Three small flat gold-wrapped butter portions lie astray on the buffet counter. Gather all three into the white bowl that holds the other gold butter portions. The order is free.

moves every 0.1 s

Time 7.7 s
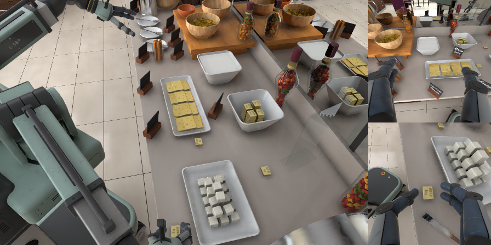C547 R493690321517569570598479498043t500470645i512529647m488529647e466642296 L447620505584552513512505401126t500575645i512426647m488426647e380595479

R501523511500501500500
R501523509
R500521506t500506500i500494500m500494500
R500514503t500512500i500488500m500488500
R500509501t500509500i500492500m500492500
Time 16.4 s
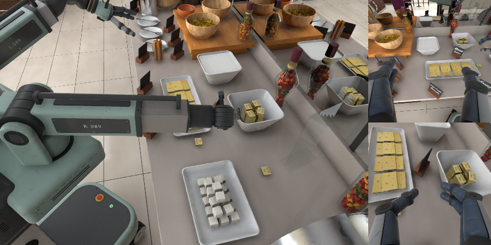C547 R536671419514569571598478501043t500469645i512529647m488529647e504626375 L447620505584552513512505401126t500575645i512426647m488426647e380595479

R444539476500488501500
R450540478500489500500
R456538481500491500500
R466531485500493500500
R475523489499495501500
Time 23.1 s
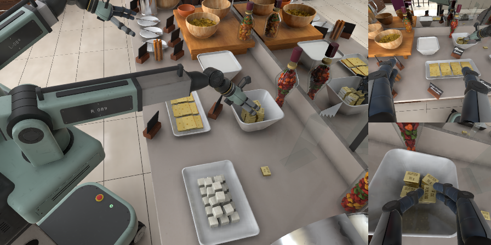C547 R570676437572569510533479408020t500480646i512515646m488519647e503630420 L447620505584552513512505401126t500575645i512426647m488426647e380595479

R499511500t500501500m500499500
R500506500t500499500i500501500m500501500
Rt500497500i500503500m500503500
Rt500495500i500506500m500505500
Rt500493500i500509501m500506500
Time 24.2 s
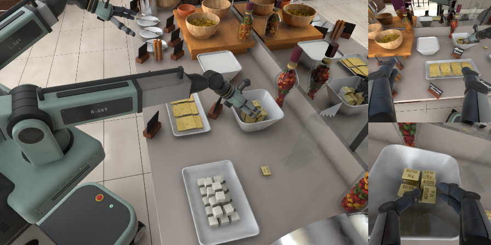C547 R570678437572569510533479408036t500473646i512526647m488526646e503633420 L447620505584552513512505401126t500575645i512426647m488426647e380595479

R501472487500501501500t500492500i500508500m500507500
R502466472500501502500t500494500
R503467455500502504500
R503472442500502505500
R504484433500502506500
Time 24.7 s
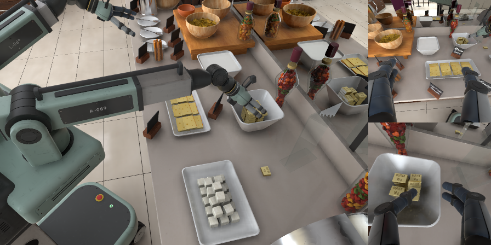C547 R570667425570571509532480407050t500466646i512533647m488533646e504622411 L447620505584552513512505401126t500575645i512426647m488426647e380595479

R504496429500502506500
R504510429500502506500
R504521431500502505500
R504532435500503505500
R503540440500502505500
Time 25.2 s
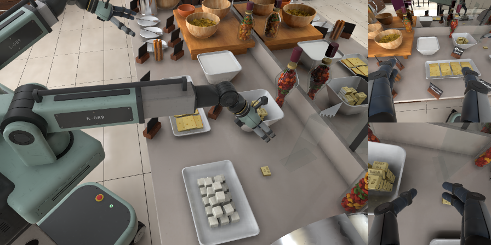C547 R572671398564576507531483407050t500466646i512533647m488533646e508623389 L447620505584552513512505401126t500575645i512426647m488426647e380595479

R503543447500502505500
R502542454500502504500
R501534465
R500526475500501502500
R500515485
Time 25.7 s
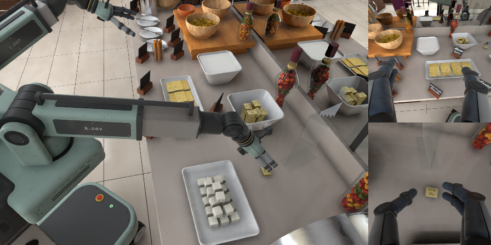C547 R573686381560579506530485406050t500466646i512533647m488533646e511634376 L447620505584552513512505401126t500575645i512426647m488426647e380595479

R500508493
hold
hold
hold
hold
R503505501
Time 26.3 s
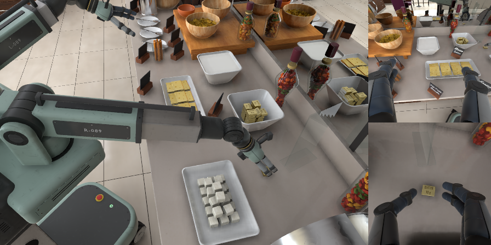C547 R573689379560580506530485406050t500466646i512533647m488533646e512636374 L447620505584552513512505401126t500575645i512426647m488426647e380595479

R506511501
R508519501
R508523501
R506523501
R503520501t500506500i500494500m500494500
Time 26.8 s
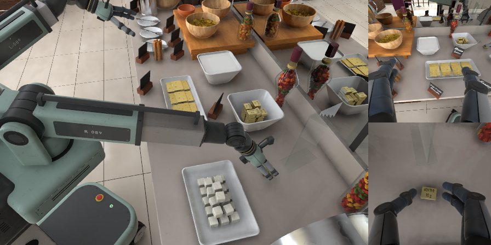C547 R576695379560580506530485406050t500466646i512533647m488533646e515642375 L447620505584552513512505401126t500575645i512426647m488426647e380595479

R501514501t500512500i500488500m500488500
Rt500503500i500499500m500499500
R500505500t500505499i500496499m500497499
Rt500508498i500494499m500494499
Rt500511497i500490498m500491498
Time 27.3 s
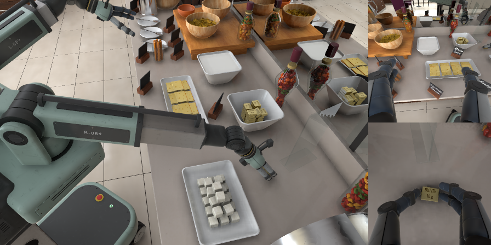C547 R576698379560580506530485406033t500475645i512525646m488525646e515644375 L447620505584552513512505401126t500575645i512426647m488426647e380595479

hold
Rm500492498
hold
Rt500507499i500499500
Ri500499500
R499502499m500491499
R500495500
R500487503
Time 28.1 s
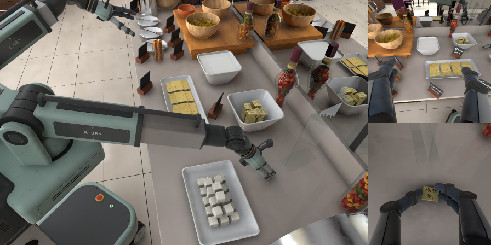C547 R576698379560580506530485406026t500478645i512517645m488525647e515644375 L447620505584552513512505401126t500575645i512426647m488426647e380595479

R499473511499499500500t500508498i500498500m500489498
R497460521500497500500t500505499i500500501m500491498
R495451530500495500500t500502500i500503501m500493498
R494446537500494500500t500501500
R494445543500493500500
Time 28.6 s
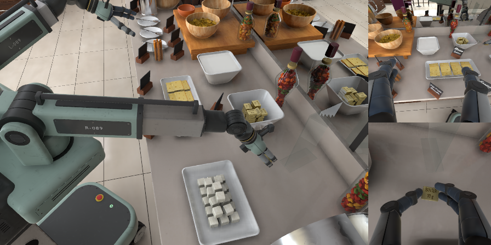C547 R575685387560580508533485407027t500477645i512518646m488524647e514633380 L447620505584552513512505401126t500575645i512426647m488426647e380595479

R494446547500493500500m500495498
R493450551500492500500t500503499m500495499
R492455556500492500500t500504499
R492461560500491500500
R492468564500490500500m500494499
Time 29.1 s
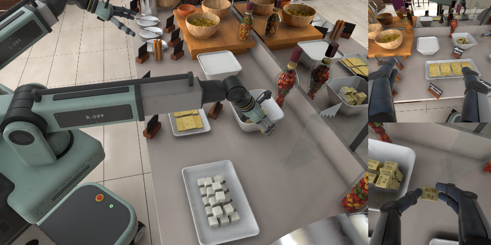C547 R573666407558580514543484411028t500477646i512519646m488525647e512617394 L447620505584552513512505401126t500575645i512426647m488426647e380595479

R491478567500490500500t500504499
R491489569500489500500
R491503568500489500500
R491514566500490500500
R492522560500491500500
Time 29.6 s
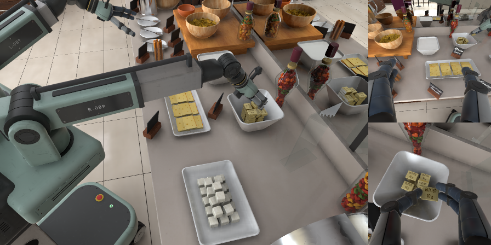C547 R570662433556580522555484418028t500477646i512519646m488524647e512614412 L447620505584552513512505401126t500575645i512426647m488426647e380595479

R492525553501492500500
R494523541501494500500
R495517529501495500500
R497511517
R498505509
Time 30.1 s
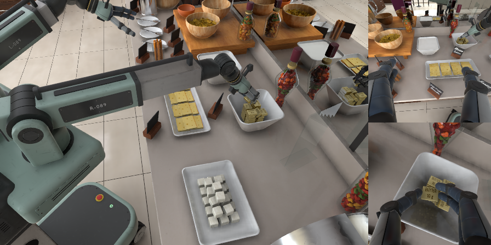C547 R567671449554580527561485423028t500477646i512519646m488524647e512621423 L447620505584552513512505401126t500575645i512426647m488426647e380595479

hold
hold
hold
hold
R500503500500498500500
R500508500500497500500
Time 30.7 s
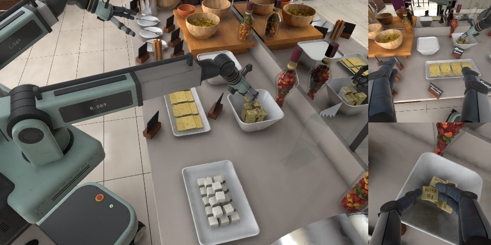C547 R567672450553580527562485423028t500477646i512519646m488524647e512622423 L447620505584552513512505401126t500575645i512426647m488426647e380595479

R500512500500497500500
R499514500
R499513500
R500511500t500503499m500495499
R500508500t500501500m500498500
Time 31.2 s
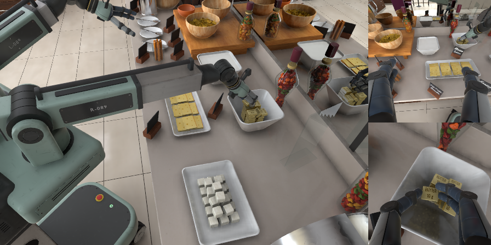C547 R567677450553580529564485425028t500477645i512519646m488524647e512626422 L447620505584552513512505401126t500575645i512426647m488426647e380595479

R500505500t500499500i500501500m500501500
Rt500497500i500504500m500503500
Rt500495500i500506500m500505500
Rt500493500i500508501m500506500
Ri500507501m500503500
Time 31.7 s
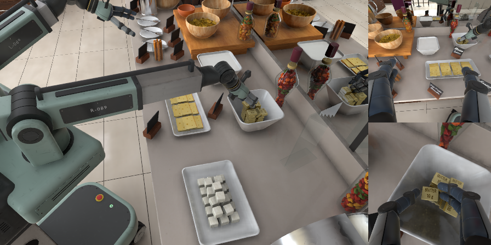C547 R567678450553580529564485425039t500472646i512525646m488529647e512627422 L447620505584552513512505401126t500575645i512426647m488426647e380595479

Rt500497500
Rm500499499
R499498500
R499491500
R498481500t500495500i500506500m500506500
R493468496t500483500i500518500m500518500
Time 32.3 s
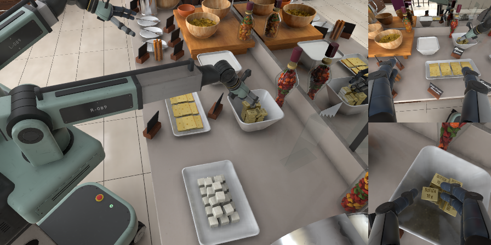C547 R567676450553580529564485425046t500468646i512530647m488531646e512626422 L447621505584552513512505401126t500575645i512426647m488426647e380595479

R484457492t500472500i500529500m500528500
R473450484t500465500i500534500m500535500
R463448479t500472499i500527499m500527499
R459451476t500485499m500515499
R460455477t500494499i500507499m500507499
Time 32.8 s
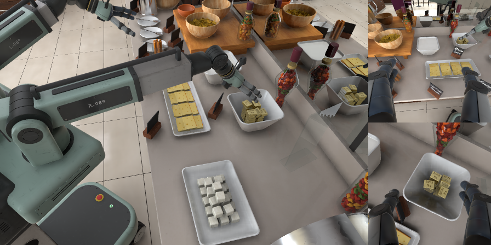C547 R557659444553580529564485425126t500427646i512571647m488571647e502611417 L447620505584552513512505401126t500575645i512426647m488426647e380595479

R468464481m500503500
R476473486
R486484492
R492492496
hold
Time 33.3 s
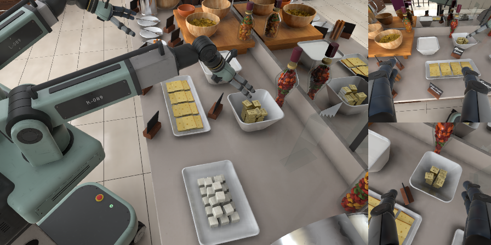C547 R548649439553580529564485425126t500425645i512574646m488574647e493603412 L447620505584552513512505401126t500575645i512426647m488426647e380595479

hold
hold
hold
hold
hold
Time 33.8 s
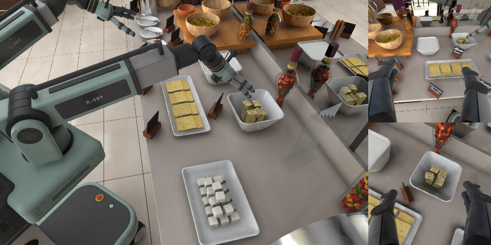C547 R548648439553580529564485425126t500425645i512574646m488574647e493603411 L447620505584552513512505401126t500575645i512426647m488426647e380595479

hold
hold
hold
hold
hold
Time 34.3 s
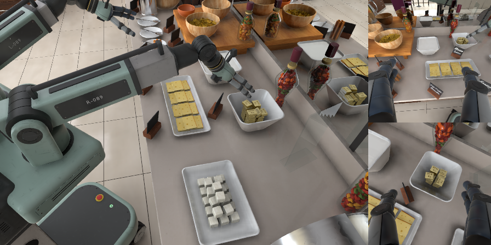C547 R548648439553580529564485425126t500425645i512574646m488574647e493603412 L447620505584552513512505401126t500575645i512426647m488426647e380595479

done
